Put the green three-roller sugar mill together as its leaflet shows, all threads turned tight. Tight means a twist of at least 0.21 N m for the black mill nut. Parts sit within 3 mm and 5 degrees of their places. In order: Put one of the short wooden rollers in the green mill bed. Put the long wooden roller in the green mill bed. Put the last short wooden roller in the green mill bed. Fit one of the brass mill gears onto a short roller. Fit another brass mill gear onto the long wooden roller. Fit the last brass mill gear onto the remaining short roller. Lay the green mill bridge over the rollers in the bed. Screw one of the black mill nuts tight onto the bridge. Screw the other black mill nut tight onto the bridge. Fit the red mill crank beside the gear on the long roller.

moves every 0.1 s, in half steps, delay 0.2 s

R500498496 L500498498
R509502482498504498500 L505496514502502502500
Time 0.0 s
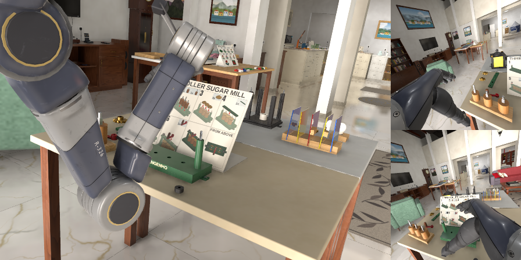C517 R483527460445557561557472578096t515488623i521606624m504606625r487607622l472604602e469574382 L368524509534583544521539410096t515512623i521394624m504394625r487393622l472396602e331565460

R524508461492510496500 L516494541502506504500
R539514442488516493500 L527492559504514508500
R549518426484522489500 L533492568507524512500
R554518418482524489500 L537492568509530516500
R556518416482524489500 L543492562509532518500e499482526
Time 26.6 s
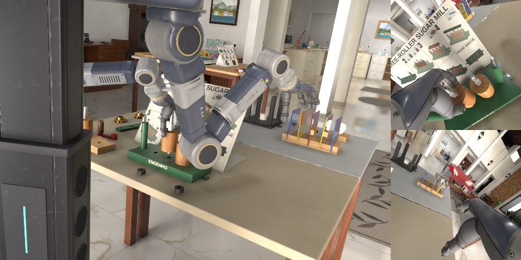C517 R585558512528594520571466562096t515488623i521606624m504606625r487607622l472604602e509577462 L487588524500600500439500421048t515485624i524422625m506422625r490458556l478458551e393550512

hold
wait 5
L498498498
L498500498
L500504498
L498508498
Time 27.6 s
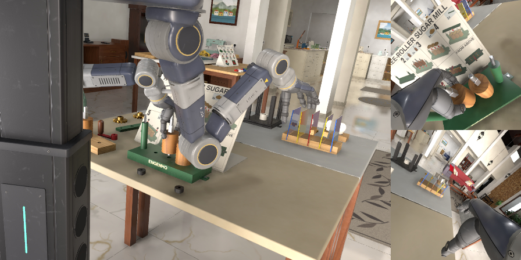C517 R585558512528594520571466562096t515488623i521606624m504606625r487607622l472604602e509577462 L487589524501600500439501421048t515485624i524422625m506422625r490458556l478458551e393551511

L498508496
L498508498
L498508498t501464489r500499499
L498510498
L498508498500500500500
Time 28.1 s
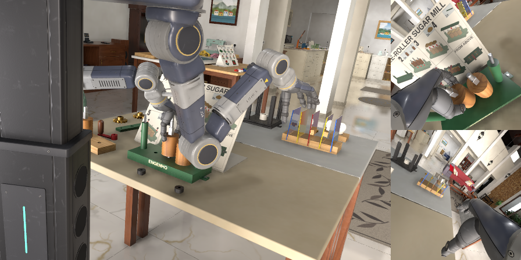C517 R585558512528594520571466562096t515488623i521606624m504606625r487607622l472604602e509577462 L488591524501600500439501421048t515485624i524422625m506422625r490458556l478458551e393552511

L498508498
L498506498
hold
hold
L496502498t502474495i499514498m500514497
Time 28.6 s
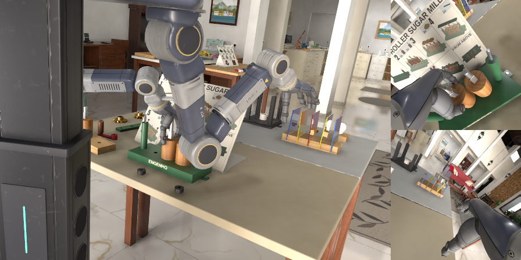C517 R585558512528594520571466562096t515488623i521606624m504606625r487607622l472604602e509577462 L488595524500600500439500421048t514485624i524422625m506422625r490457556l478458551e393553510

L496500500t500492499i500504499m500504499
Lt500501500i500499500m500499500
Lt500502500i499498500m500498500
Lt500503500i499497500m500497500
Lt500504500i500496500m500496500r500500501
Lt500512500i500487500m500488500r500501502l500500503
Lt500509500i500490500m500491500r500502506l501502505
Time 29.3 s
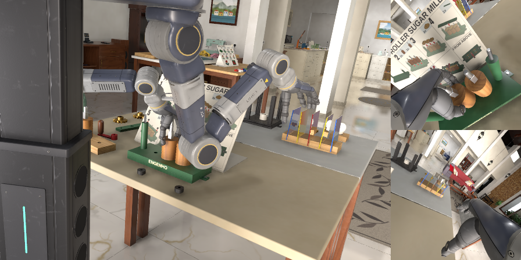C517 R585558512528594520571466562096t515488623i521606624m504606625r487607622l472604602e509577462 L487595524500600500439500421054t514488624i524419625m506419625r490457556l478458551e392554510

Lt501505500i500495500r500501504l501503506
Lr500501506l500501503
Lr500501505l500500502
Ll500500502
L498496498r500500502
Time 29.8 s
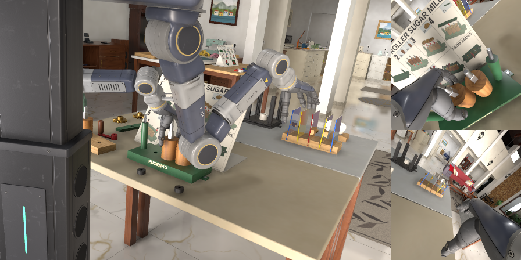C517 R585558512528594520571466562096t515488623i521606624m504606625r487607622l472604602e509577462 L487595524500600500439500421073t515497624i524409625m506409625r490459561l478460556e392554510

Lr500500501
Ll501500501
L498498498
L498496498
Ll500501501
hold
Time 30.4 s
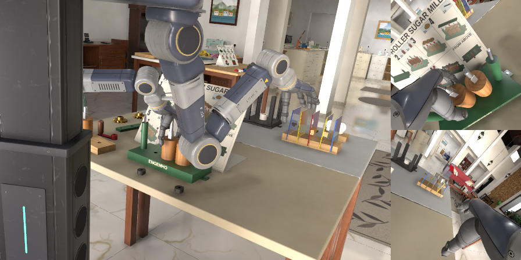C517 R585558512528594520571466562096t515488623i521606624m504606625r487607622l472604602e509577462 L487594524500600500439500421073t515497624i524410625m506409625r490460566l478460559e392553510

hold
L498474498t500505500i500495500m500495500e506484510
L496450500t500507500i500492500m500492500
L488448503500498500500
L474454509502496498500
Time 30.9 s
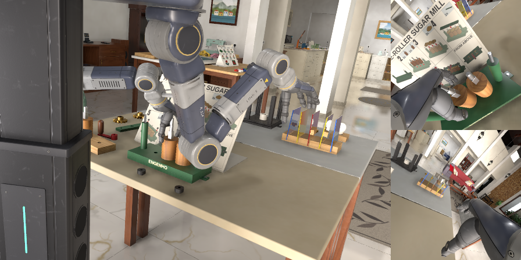C517 R585558512528594520571466562096t515488623i521606624m504606625r487607622l472604602e509577462 L487590524500600500439501421078t515500624i524407626m506407625r490460566l478461560e393552511

L451454518509490488500t500501500
L431458525513484483500e428518493
L421470526517480479500e417526482
L421482528519478479500e415534466
L419492530519478479500e416536454
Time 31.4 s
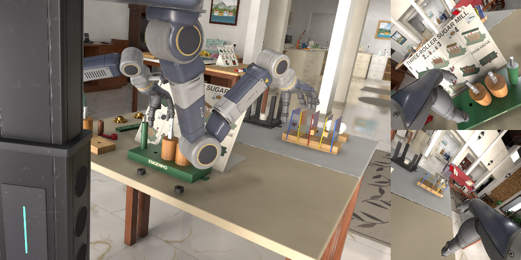C517 R585558512528594520571466562096t515488623i521606624m504606625r487607622l472604602e509577462 L476578529510599508448512416088t515505624i524402625m506402625r490460566l478461560e383552512

L417496530519476481500e418534446
L412496534513474489500e430524449
L406494538504474496500e442512457
L404498542500472500500e448506464
L404500542498472502500e455502468
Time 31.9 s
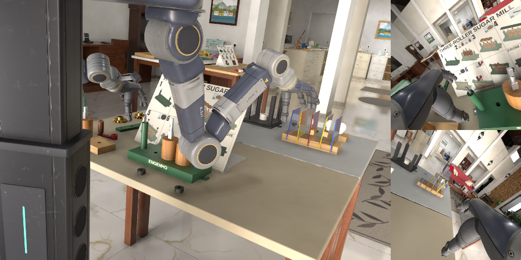C517 R585558512528594520571466562096t515488623i521606624m504606625r487607622l472604602e509577462 L453576539521594527472532410088t515505624i524402625m506402625r490460566l478461560e360561499

L408498540492474506500e465494484
L414498538484476509500e478486503
L418500538477476511500e485480513
L422502538473476511500e489476520
L422502538473478511500e489474522
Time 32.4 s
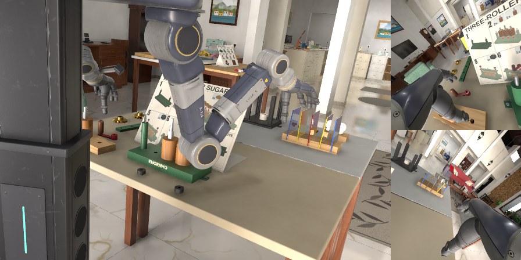C517 R585558512528594520571466562096t515488623i521606624m504606625r487607622l472604602e509577462 L427576551510597522494523403088t515505624i524402625m506402625r490460566l478461560e349560492

L422502536474480509500e487474517
L431502529480486507500
L445502521490494504500
L469502511496498502500
L490500502
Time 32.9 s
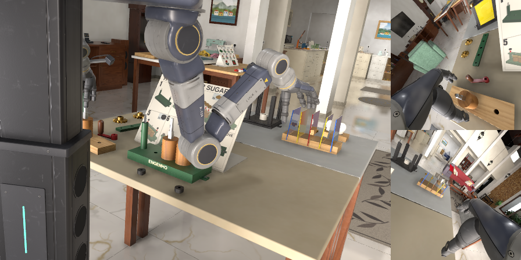C517 R585558512528594520571466562096t515488623i521606624m504606625r487607622l472604602e509577462 L406577560500600501510501401088t515505624i524402625m506402625r490460566l478461560e345554496

hold
hold
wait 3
L502500498
hold
hold
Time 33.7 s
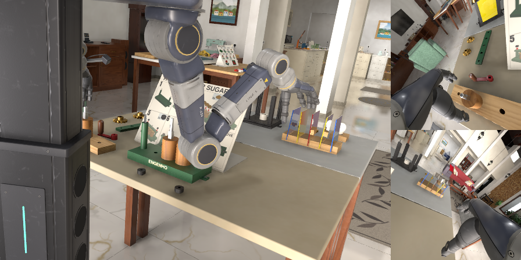C517 R585558512528594520571466562096t515488623i521606624m504606625r487607622l472604602e509577462 L404577561500600500511500401088t515505624i524402625m506402625r490460566l478461560e344554495

hold
L498524498t500495500i500508500m500508500
L498550498i500510500m500510500
L500560496t500495500i500504500m500505500e501522474
L500562496t500495500i500503500m500504500e501520476
L498558498t500499500i500501500m500501500e503520478
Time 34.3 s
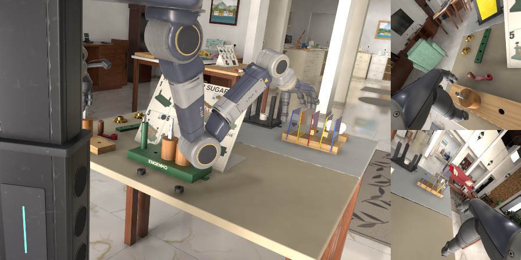C517 R585558512528594520571466562096t515488623i521606624m504606625r487607622l472604602e509577462 L404583561500600500511500401078t515501624i524409626m506408625r490460566l478461560e344557493

L500548498t500490501i500506500m500505500r500500499l501500499e505516482
L500526498t500497500i500501500m500501500r500500501l501500500
Lt500490500i500504500m500505499r500500499l500500499
Lt500502500i500498500m500499500r500500501l500500501
Lt500503500
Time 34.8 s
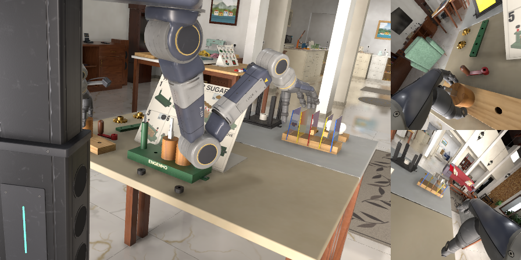C517 R585558512528594520571466562096t515488623i521606624m504606625r487607622l472604602e509577462 L404597560500600500511500401065t515493625i524413626m506413625r490460566l479461559e345561487

Li500498500
hold
Lt500493500i500508500m500509500
Lt500490500i500511500m500512500l500500499
Lt500490500i500511500m500512500
Lt500490500i500512500m500505500
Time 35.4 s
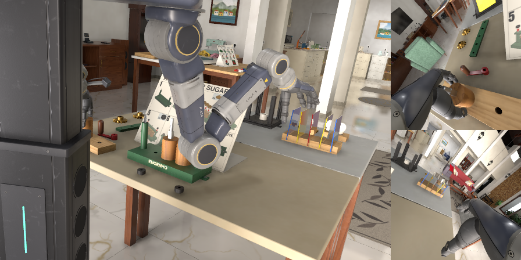C517 R585558512528594520571466562096t515488623i521606624m504606625r487607622l472604602e509577462 L404596560500600500511500401065t515494625i524413626m506414625r490460567l479461560e345561487

Lt500496499i500502499m500503499r500500499
Lt501481497i499508498m500509497r500500497l501499498
Lt502468492i498514497m500515495
Lt503465491i498517497m499517495r500500497l501499497
Lt503464490i498519496m499520494r500500497
Lr500500497l500500498
Li498520496r500500497l500500498
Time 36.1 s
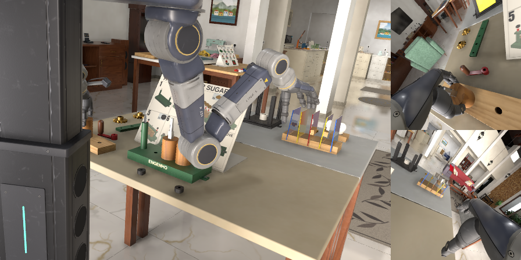C517 R585558512528594520571466562096t515488623i521606624m504606625r487607622l472604602e509577462 L404597560500600500511500401048t515485624i524422625m506422625r490460564l479460558e345561487

Lr500500497l500500498
hold
Li498519496r500499497l500499498
L498494498
L498476498
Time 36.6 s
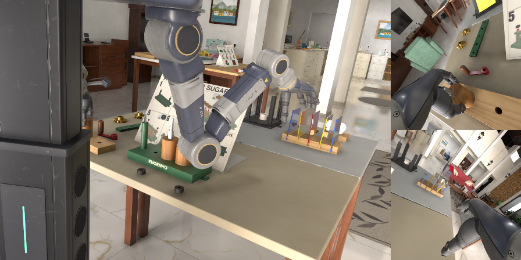C517 R585558512528594520571466562096t515488623i521606624m504606625r487607622l472604602e509577462 L404597560500600500511500401048t515485625i524423625m505422625r490460559l479460554e345561487

L498454494r500499499l500499498
L505436476502508500500
L514424459502516500500e485480513
L527432443500524500500r499499499e485480513
L539448434498532500500e492486510
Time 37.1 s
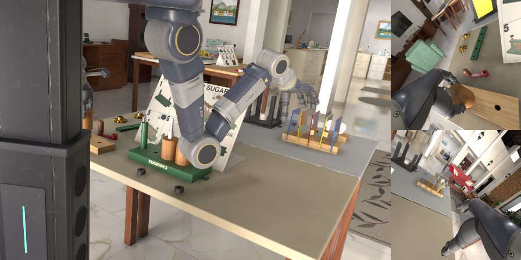C517 R585558512528594520571466562096t515488623i521606624m504606625r487607622l472604602e509577462 L405586557500600501507500400048t516485625i524423625m505422625r490459557l478458551e344559489

L547460432498536500500e500490510
L555468432500536500500e505492516
L561476433500534500500e513494523
L563482435498534500500e521494527
L569486439498536500500e527494529
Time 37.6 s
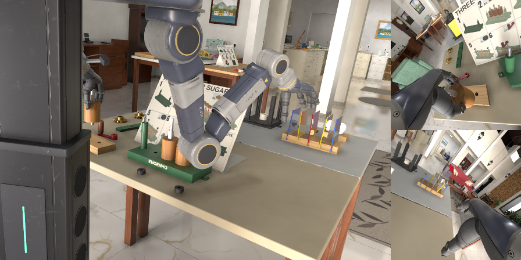C517 R585558512528594520571466562096t515488623i521606624m504606625r487607622l472604602e509577462 L418574539500600500475500403048t516485625i524423625m505422625r490458556l478458551e342556492

L573490445500536500500e534492534
L576496451500534500500e540492538
L580500460500534500500e546492538
L585504470500536498500e550492536
L587510480500536498500e553490532
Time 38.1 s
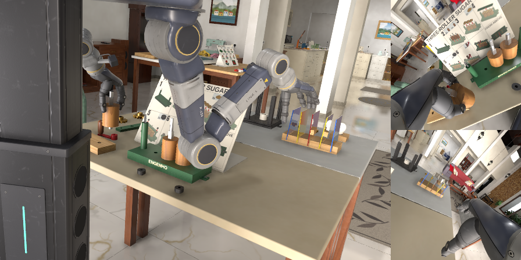C517 R585558512528594520571466562096t515488623i521606624m504606625r487607622l472604602e509577462 L438572524499600500445500417048t516485625i524423625m505422625r490458556l478458551e351554501

L586516496500534500500e549488532
L584522510500534498500t502464489m501519494r500499499e549488526
L577530528498534498500e541490520
L568536541500532498500e537488518
L554540545500522498500e532492511
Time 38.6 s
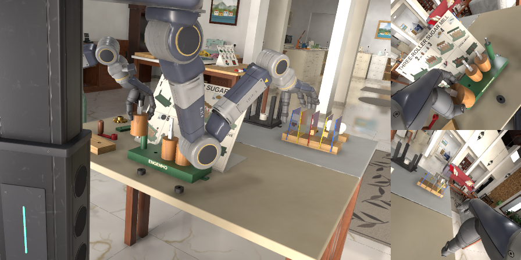C517 R585558512528594520571466562096t515488623i521606624m504606625r487607622l472604602e509577462 L463577523499600499420499441048t515485624i524423625m506422625r490457556l478458551e366551510

L536542542500510498500e524500503
L521538525502504498500e514508497
L508532506e506512492
L500518498e500508494
L498504498
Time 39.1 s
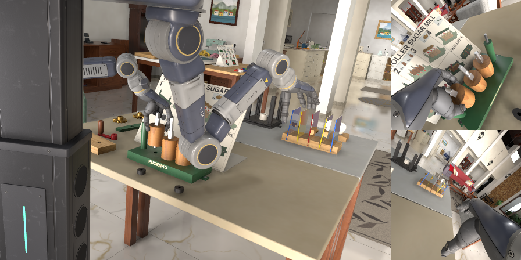C517 R585558512528594520571466562096t515488623i521606624m504606625r487607622l472604602e509577462 L475589532499600499412499453048t515486624i525423625m507422625r490457556l478458551e374549513

hold
hold
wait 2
L496496500
hold
hold
